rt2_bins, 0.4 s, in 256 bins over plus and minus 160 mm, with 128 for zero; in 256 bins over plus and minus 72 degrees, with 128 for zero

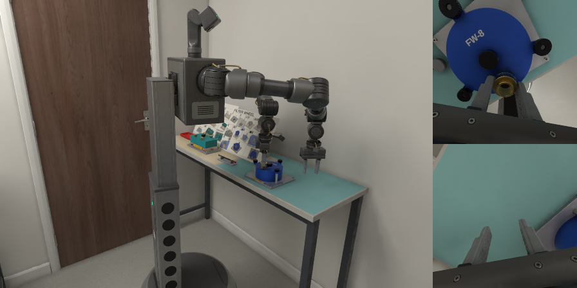R 569 -237 90, -1 -1 -100, -95 31 0, 47. L 387 -91 103, 0 0 -100, -50 -87 0, 37. Base. Camera -314 -1297 639, 33 89 -30, 94 -34 1

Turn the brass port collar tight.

0 128 128 128 128 128 128 145 128 127 128 128 128 72 194 128 128 128
